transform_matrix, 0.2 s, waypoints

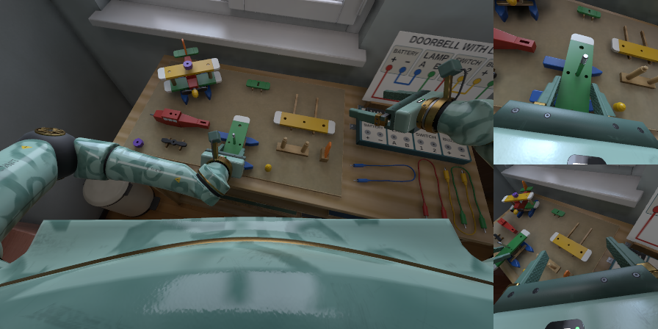R 454 -322 1020, 71 41 -57, 50 -87 0, 110. L 399 44 875, 75 -18 -63, -23 -97 0, 55. Base. Camera 104 0 1418, 41 0 -91, 0 -100 0
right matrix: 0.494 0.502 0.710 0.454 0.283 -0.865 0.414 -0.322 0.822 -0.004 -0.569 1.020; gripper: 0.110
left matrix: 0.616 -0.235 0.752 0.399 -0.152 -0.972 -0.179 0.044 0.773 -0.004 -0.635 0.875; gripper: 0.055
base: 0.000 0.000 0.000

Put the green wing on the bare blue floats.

left matrix: 0.618 -0.233 0.751 0.398 -0.152 -0.972 -0.177 0.044 0.772 -0.005 -0.636 0.871; gripper: 0.045
